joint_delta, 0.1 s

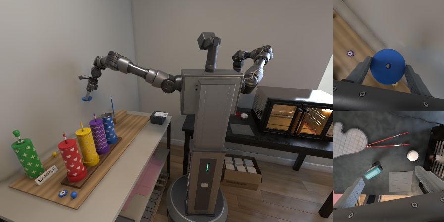R joints 126 38 -130 87 -76 28 133, 564 -386 1114, 0 0 -100, 0 -100 0, 110. L joints 10 115 -39 67 -70 5 -7, 187 907 1120, -16 45 -88, 94 35 1, 72. Torso joints 774. Base. Camera -942 248 1532, 90 2 -43, 3 -100 0

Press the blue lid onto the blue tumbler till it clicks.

R501500500501500500500500 L541532414552502520603483 B500500500
